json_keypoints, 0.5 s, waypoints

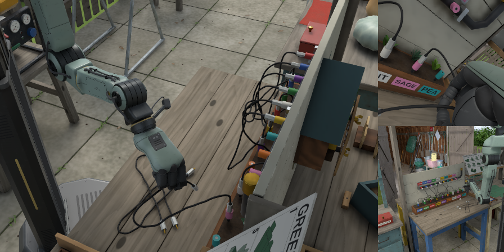R 314 -521 151, 0 -21 -98, 33 -92 19, 0, tips 21 51 129, 26 62 130, 8 54 76, -14 52 67. Base. Camera 163 -1175 980, 21 70 -68, 96 -29 0
{"arm": {"points": [313.6, -496.5, 268.2, 310.7, -512.0, 148.8, 317.4, -530.4, 152.7], "thumb": [20.5, 50.9, 128.7], "index": [25.5, 62.1, 130.4], "middle": [8.2, 54.5, 75.9], "ring": [-13.9, 51.6, 67.3]}, "base": [0.0, 0.0, 0.000]}

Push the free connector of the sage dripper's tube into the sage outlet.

{"arm": {"points": [295.4, -538.8, 142.6, 305.1, -521.8, 23.8, 317.7, -537.9, 24.3], "thumb": [27.5, 78.7, 107.5], "index": [31.3, 36.0, 109.4], "middle": [8.2, 54.6, 76.0], "ring": [-13.8, 51.6, 67.2]}}
